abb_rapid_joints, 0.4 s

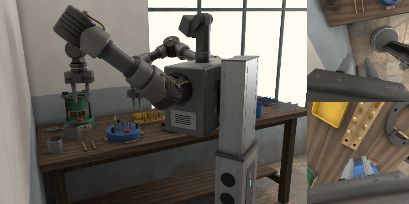R joints 113 17 -125 89 -62 22 58, 578 -183 127, 0 0 -100, -97 -23 0, 26. L joints 149 43 -129 116 -79 38 99, 431 350 320, 0 0 -100, -80 -61 0, 41. Torso joints 682. Base. Camera -462 1057 582, 58 -78 -25, -81 -59 -3
T_ROB_R: MoveAbsJ [113.0,16.7,-125.0,89.1,-62.4,22.3,57.9], vmax, fine, tool0;
T_ROB_R: g_MoveTo 26.4;
T_ROB_L: MoveAbsJ [149.4,43.5,-129.4,116.4,-78.5,38.1,99.3], vmax, fine, tool0;
T_ROB_L: g_MoveTo 40.5;
Set_torso [681.5];
Set_base [0.0,0.0,0.0];

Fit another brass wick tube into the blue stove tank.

T_ROB_R: MoveAbsJ [110.0,24.5,-124.7,91.3,-63.7,17.4,52.2], vmax, fine, tool0;
T_ROB_L: MoveAbsJ [149.3,43.6,-129.5,116.4,-78.5,38.0,99.2], vmax, fine, tool0;
Set_base [-0.1,0.0,0.0];
